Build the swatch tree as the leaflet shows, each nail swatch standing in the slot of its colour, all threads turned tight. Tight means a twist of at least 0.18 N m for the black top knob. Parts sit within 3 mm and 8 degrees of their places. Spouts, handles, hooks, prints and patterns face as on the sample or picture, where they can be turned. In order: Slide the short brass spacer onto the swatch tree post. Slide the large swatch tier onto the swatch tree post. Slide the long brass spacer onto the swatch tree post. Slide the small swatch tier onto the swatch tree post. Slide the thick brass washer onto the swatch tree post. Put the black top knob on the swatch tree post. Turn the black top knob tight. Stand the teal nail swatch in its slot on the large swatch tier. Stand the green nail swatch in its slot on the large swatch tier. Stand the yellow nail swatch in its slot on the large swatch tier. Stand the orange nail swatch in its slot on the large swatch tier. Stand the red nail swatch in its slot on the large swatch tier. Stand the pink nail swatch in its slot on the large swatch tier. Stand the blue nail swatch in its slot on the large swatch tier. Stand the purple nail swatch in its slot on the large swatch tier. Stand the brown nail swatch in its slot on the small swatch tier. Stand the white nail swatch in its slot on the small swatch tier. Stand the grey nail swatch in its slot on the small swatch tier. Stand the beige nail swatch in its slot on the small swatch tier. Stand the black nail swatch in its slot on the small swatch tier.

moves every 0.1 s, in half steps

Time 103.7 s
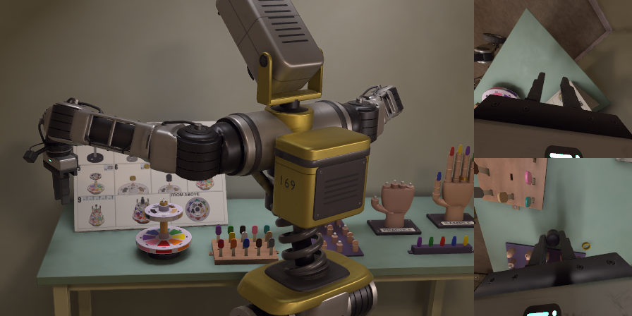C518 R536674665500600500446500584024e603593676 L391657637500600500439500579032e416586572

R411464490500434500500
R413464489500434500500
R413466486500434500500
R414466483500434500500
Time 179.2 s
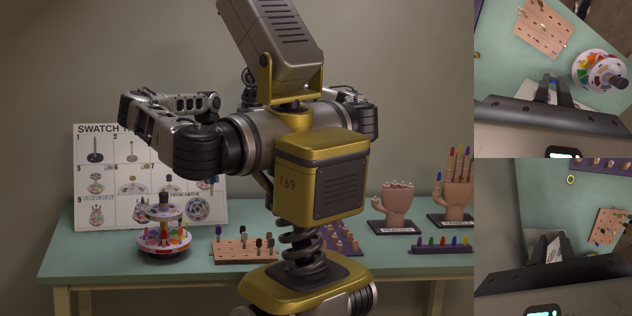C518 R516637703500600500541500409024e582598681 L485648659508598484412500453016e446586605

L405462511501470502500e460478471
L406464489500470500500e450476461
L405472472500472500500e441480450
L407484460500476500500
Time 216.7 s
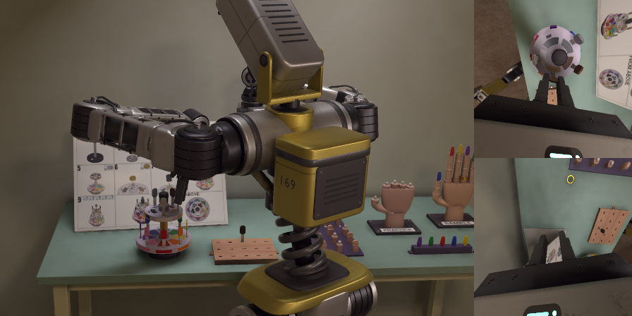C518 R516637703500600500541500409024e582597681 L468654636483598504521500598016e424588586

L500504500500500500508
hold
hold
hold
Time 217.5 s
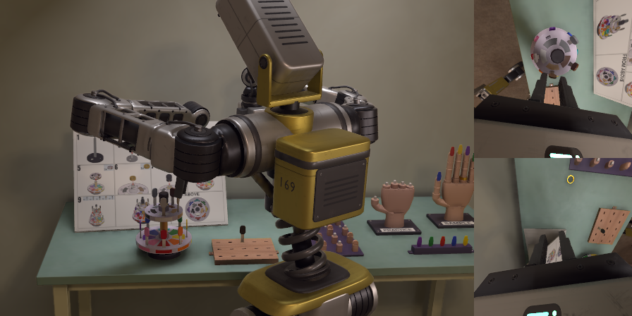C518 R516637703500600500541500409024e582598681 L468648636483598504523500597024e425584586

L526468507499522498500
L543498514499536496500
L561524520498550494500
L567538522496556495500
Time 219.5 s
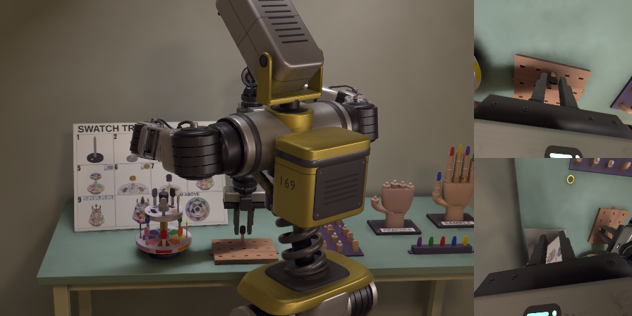C518 R516637703500600500541500409024e582598681 L510681648499600505599500510024e453605608

L500500500500500500490
hold
hold
hold
L500490500
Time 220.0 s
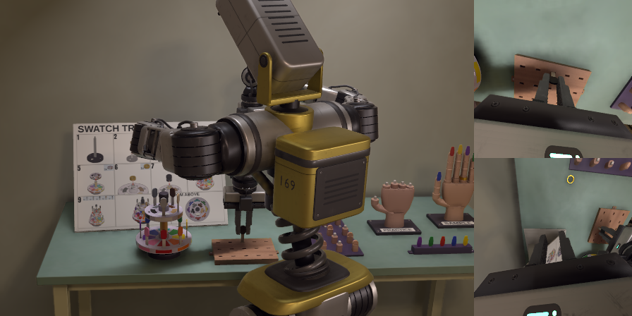C518 R516637703500600500541500409024e582598681 L510681648499600505599500510016e453605608

L500470500
L497446500500498500500
L492424499500494500500
L482410497500484500500e472448492
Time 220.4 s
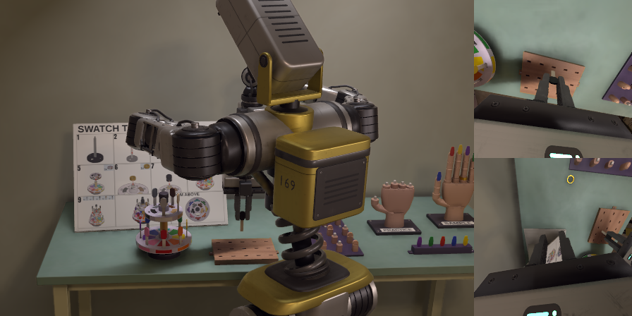C518 R516637703500600500541500409024e582598681 L509668648499600505599500514016e451599608

L467404491500470500500e464444485
Re500500500 L449406488500456500500e457444476
L435416487500442500500
L428426484499436498500
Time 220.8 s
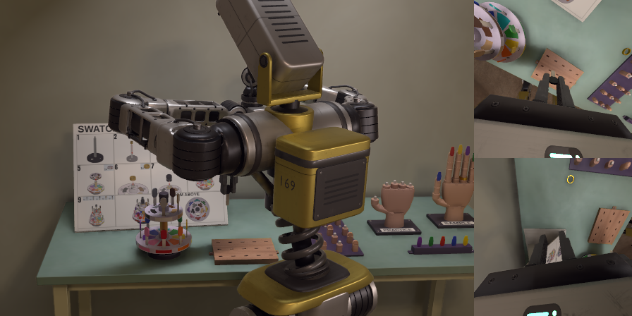C518 R516637703500600500541500409024e582598681 L497649646498600505588500548016e442588603

L425434481497434500500
L422440481498434501500
L424446483500434500500
L424452483500432500500e461468452
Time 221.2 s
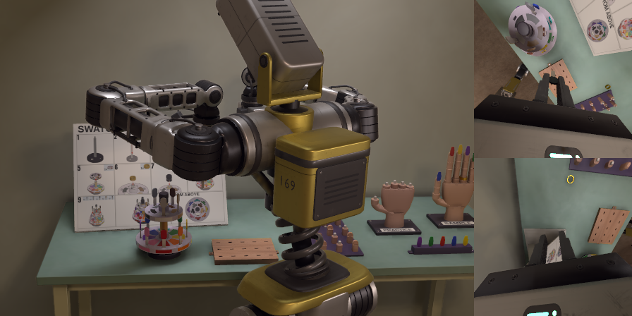C518 R516637703500600500541500409024e582598681 L481636642496600503555499584016e431581593

L425458481498432501500
L425464481498434501500
L425470481500434500500
L424478483500434500500
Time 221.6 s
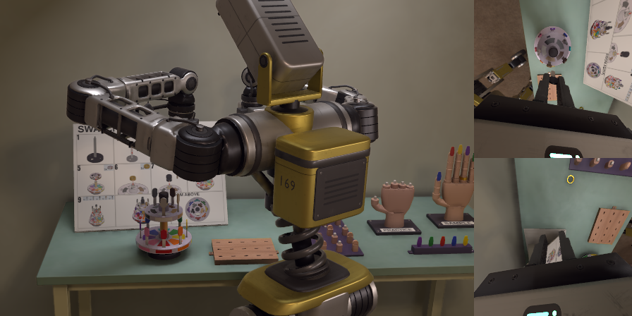C518 R516637703500600500541500409024e582598681 L465629638495600501508500600016e423576582

L425490484500434500500
L432514483498438501500
L442548486498448501500e480516470
L456574490500462500500e484528477
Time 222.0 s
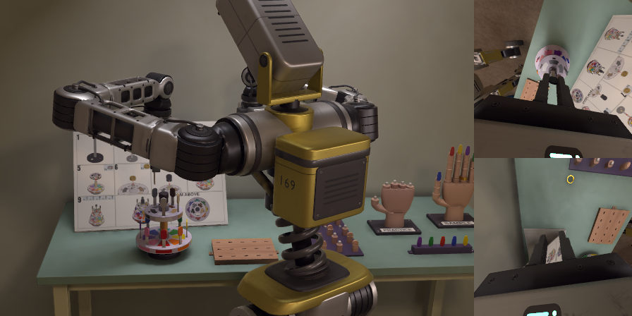C518 R516637703500600500541500409024e582598681 L451635634495600498466500594016e418578574

L474588493500478500500e490540490
L489580496501490502500e493534495
L497556500e497526500
L500530500e501516504
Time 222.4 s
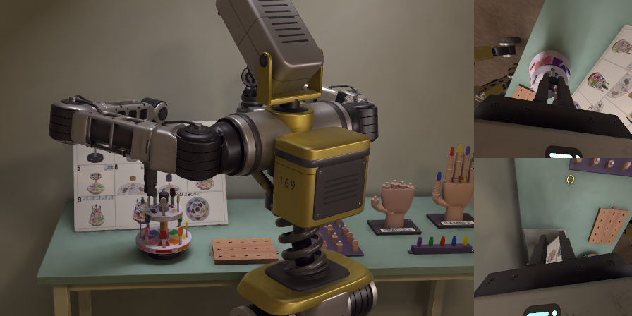C518 R516637703500600500541500409024e582598681 L449649634495600498459500591016e417585572

L500512500
hold
L501500502
hold
L500504500
L500508500499500498500
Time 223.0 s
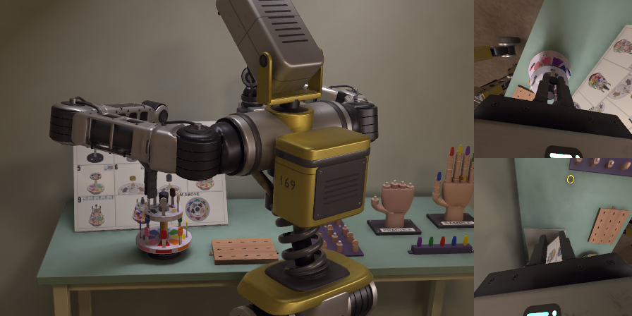C518 R516637703500600500541500409024e582598681 L449650634495600498459500591016e417586573

L500512500
L500514500
L500516500
L500514500
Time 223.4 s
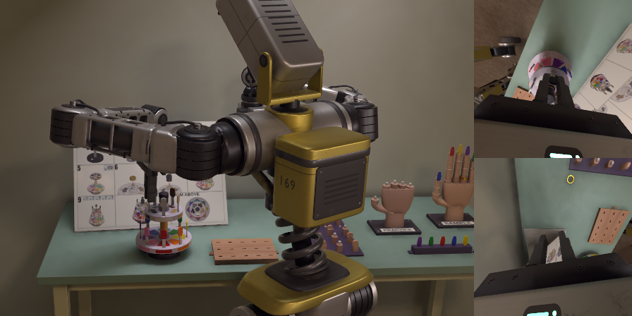C518 R516637703500600500541500409024e582598681 L449653634496600497459501591016e417587573

L500510500
hold
hold
L500504500500500500508
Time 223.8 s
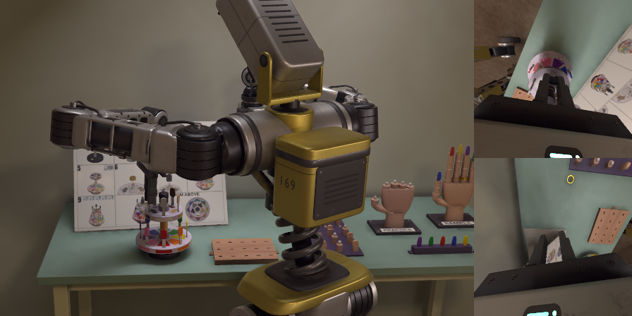C518 R516637703500600500541500409024e582597681 L449654634495600498459500591016e417588573

hold
hold
hold
L500488500
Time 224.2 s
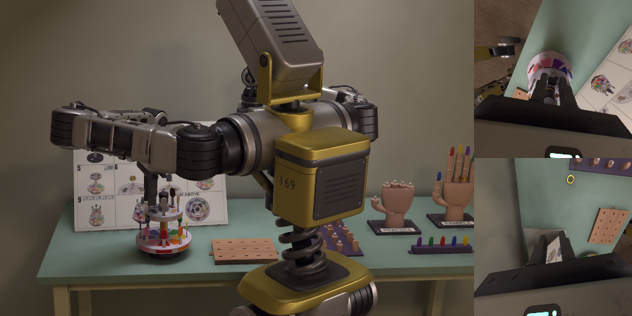C518 R516637703500600500541500409024e582598681 L449655634495600498459500591024e417588573

L500468500
L493454498500498500516
L481448492500494500500
L459464485500486500500
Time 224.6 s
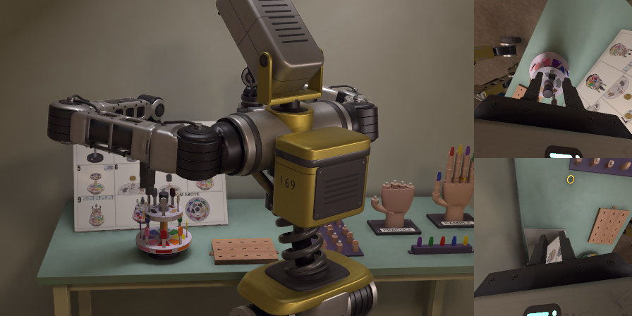C518 R516637703500600500541500409024e582598681 L446645633495600498456500590040e416585571

L433490478502478499500e483494454
L413514470500472497500e480502441
L406522468500470497500
L406526468502470499500
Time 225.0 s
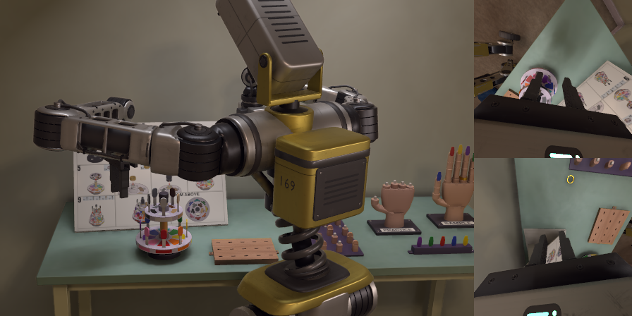C518 R516637703500600500541500409024e582598681 L428648627498600498439501579040e412585560

L404526468502470499500
L405526467502470499500
L406526468503470497500
L411524470503472500500
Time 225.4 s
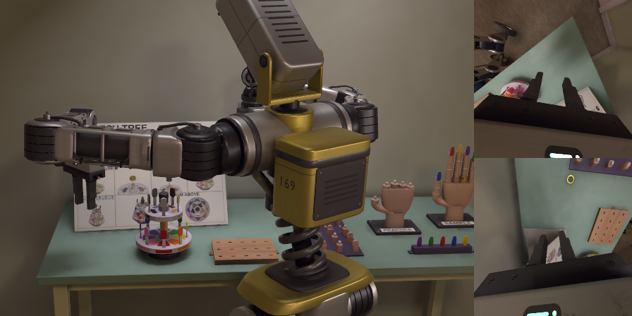C518 R516637703500600500541500409024e582598681 L407653620500600499423501563040e410589550

L419522474503476500500e498506478
L435518478502480499500e500500484
L456512484500486500500
L475506492501492502500
